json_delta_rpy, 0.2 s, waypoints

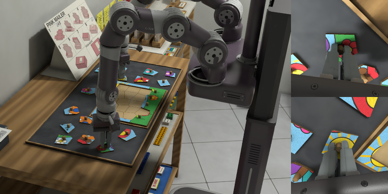R 521 -179 28, 0 0 -100, -71 71 0, 10. L 379 341 27, 4 -2 -100, 86 51 2, 10. Base. Camera -156 1605 1041, 25 -82 -51, -95 -32 4

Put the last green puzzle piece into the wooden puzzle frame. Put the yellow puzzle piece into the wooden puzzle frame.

{"right": {"position": {"x": 0.0, "y": 0.5, "z": 9.1}, "grip": 0.00}, "left": {"position": {"x": 0.6, "y": -0.2, "z": 10.2}, "rotation": {"roll": 0.0, "pitch": -0.1, "yaw": 0.0}, "grip": 0.00}, "base": {"forward": 0.1, "left": 0.1, "turn_left": 0.0}}
